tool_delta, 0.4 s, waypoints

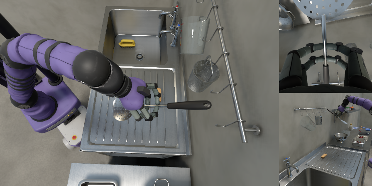R 47 489 173, 59 81 -5, 18 -7 98, 3, tips 18 -11 130, 18 9 130, -18 9 130, -18 -11 131. Camera 965, 0 91 41, 100 0 0

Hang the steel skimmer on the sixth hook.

R475440521506503487497t500507496i500488493m500486491r500517486
